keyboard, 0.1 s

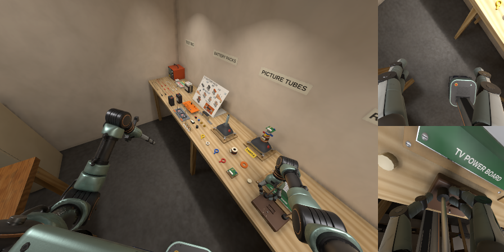R 449 800 263, -17 94 -29, 86 0 -51, 31, tips 0 -24 145, 12 24 147, -12 23 147. L -271 551 460, 3 95 31, 98 3 -19, 126, tips 0 75 145, 12 -74 147, -12 -74 147. Base. Head 11 43. Camera 853, 0 69 72, 100 0 0

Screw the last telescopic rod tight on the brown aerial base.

R> q12
